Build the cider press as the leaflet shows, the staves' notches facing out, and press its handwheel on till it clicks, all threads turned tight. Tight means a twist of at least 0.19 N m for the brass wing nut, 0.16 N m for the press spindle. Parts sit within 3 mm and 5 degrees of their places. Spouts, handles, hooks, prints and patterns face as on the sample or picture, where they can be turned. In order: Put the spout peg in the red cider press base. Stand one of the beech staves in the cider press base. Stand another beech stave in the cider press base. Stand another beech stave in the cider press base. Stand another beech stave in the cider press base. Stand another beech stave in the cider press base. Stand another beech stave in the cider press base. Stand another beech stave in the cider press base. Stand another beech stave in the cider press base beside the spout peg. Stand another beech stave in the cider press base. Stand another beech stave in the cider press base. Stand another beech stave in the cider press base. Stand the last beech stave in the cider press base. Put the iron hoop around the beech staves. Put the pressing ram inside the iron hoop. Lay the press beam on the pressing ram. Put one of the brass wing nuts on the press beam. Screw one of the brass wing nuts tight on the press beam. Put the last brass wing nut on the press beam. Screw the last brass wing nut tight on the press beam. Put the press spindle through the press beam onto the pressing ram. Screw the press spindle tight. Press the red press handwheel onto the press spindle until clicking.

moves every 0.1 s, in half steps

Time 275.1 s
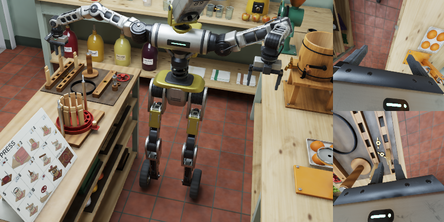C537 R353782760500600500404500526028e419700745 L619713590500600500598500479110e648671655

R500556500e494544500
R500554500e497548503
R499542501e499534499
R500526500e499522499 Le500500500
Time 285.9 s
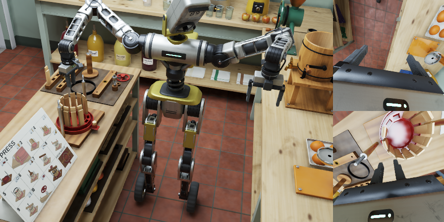C537 R393763654501600500464501407028e419679714 L614713559500600500598500479110e641671625

R441492540501462501500
R443494540501462501500
R446498542500460500500
R448500544500460500500
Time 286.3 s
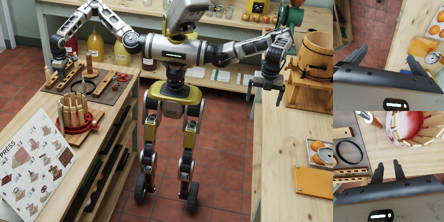C537 R380762662500600500492501400028e420681716 L614713559500600500598500479110e641671625

R449502545501460501500
R452502545500462500500
R453502547500462500500
R453504549500460500500
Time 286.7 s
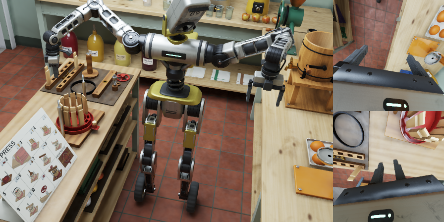C537 R371762671500600500517500401028e420684718 L614713559500600500598500479110e641671625

R455506551501460501500
R456506549501462501500
R459508552500462500500
R460508557500460500500
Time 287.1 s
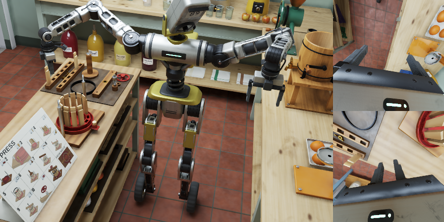C537 R361764682500600500544500410028e419688719 L614713559500600500598500479110e641671625

R460510557499460501500
R463510557500462500500
R465512558501462501500
R466514559501460501500
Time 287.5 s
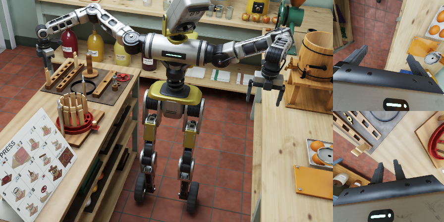C537 R353766695500600500568500427028e418692719 L614713560500600500598500479110e641671625

R469514562500460500500
R470516564500462500500
R472518568501462501500
R475522568501462501500
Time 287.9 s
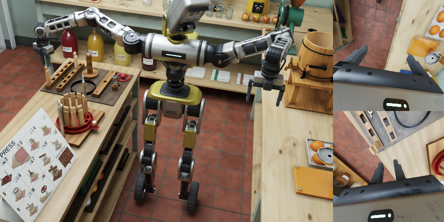C537 R346770710500600500588500452028e416698718 L614713559500600500598500479110e641671625

R479526564500464500500
R484526549500470500500
R490522533501480501500
R496514516501488501500
